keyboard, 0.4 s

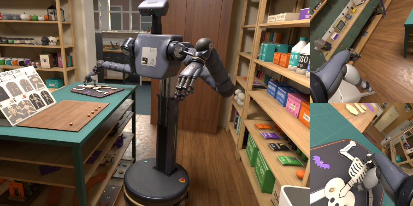R -563 483 1893, 0 100 3, -99 0 14, 48, tips 15 4 125, 15 90 125, 6 45 63, -10 43 56, -22 41 51. L 136 256 896, 0 100 0, 64 0 77, 96, tips 15 12 123, 21 -106 124, 4 -106 125, -13 -107 122, -28 -104 102. Base. Camera 1382, 1 32 95, 100 -3 0

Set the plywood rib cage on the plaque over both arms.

R> f1 x2 thumb 0 -15 0 index -1 14 0
